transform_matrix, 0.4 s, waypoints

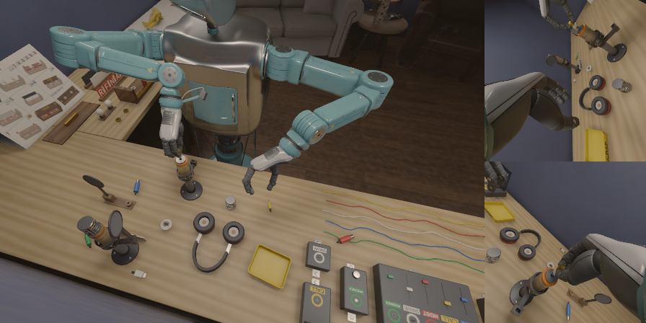R 439 -11 255, 7 2 -100, 100 6 7, 6, tips 15 37 124, 20 58 125, 5 57 125. L 487 268 231, 39 2 -92, -44 88 -17, 42, tips 15 -18 125, 21 -75 126, 4 -76 125. Base. Camera 834 302 823, -58 -15 -80, -26 97 0
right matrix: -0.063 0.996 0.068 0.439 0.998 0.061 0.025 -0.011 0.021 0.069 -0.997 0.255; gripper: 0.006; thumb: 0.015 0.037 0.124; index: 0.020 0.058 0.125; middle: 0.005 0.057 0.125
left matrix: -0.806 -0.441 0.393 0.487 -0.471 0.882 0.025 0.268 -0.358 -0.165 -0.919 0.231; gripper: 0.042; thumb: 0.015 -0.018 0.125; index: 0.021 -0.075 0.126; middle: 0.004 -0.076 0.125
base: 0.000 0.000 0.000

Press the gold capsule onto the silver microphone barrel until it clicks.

right matrix: -0.064 0.996 0.067 0.439 0.998 0.062 0.026 -0.011 0.022 0.069 -0.997 0.251; gripper: 0.000; thumb: 0.016 0.044 0.122; index: 0.021 0.054 0.124; middle: 0.004 0.055 0.124
left matrix: -0.806 -0.441 0.394 0.487 -0.471 0.882 0.025 0.268 -0.358 -0.165 -0.919 0.231; middle: 0.005 -0.076 0.125
